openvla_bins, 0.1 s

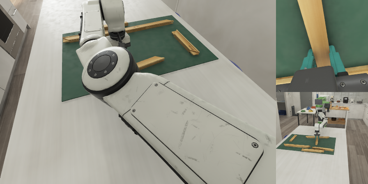R -86 -169 601, 0 55 83, 89 -39 25, 33. Base. Camera 428, 0 -55 -83

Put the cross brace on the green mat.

128 128 128 128 128 128 0 128 128 128
